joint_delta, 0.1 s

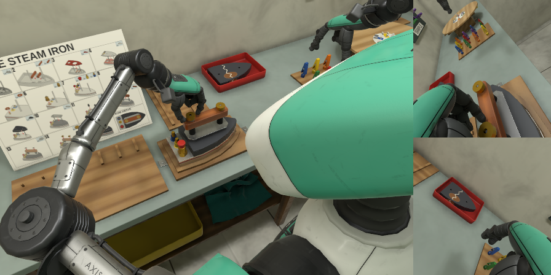R joints 99 112 -57 130 91 -80 32, 382 -420 241, 0 0 -100, 98 -20 0, 96, tips 15 -12 123, 24 106 124, 6 106 125, -10 40 66, -21 39 59. L joints 99 24 -76 83 109 -70 -38, 521 -52 150, 0 -4 -100, 8 100 -3, 19, tips 15 -23 124, 15 -70 125, 7 -43 73, -10 -40 64, -22 -39 58. Torso joints 174. Base. Camera 73 240 655, 53 -41 -75, -63 -78 -2

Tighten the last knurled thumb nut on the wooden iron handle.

R498500496499498503499500t501499500m500500500r500500500l500500500 L542563441640338618867499t500500500i500500500m499500501r500500502l500500501 T501 B500500500
